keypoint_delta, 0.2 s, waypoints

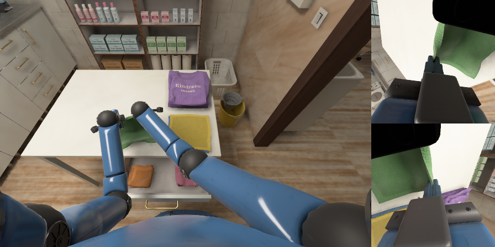R -237 677 541, -22 80 56, -31 -60 74, 3. L -359 677 492, -22 80 55, 30 60 -74, 4. Base. Head 0 55. Camera 1598, 0 82 57, 100 0 0

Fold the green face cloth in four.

R502505484499497503502502496 L501504487499498502502503496 B500500500 E497500
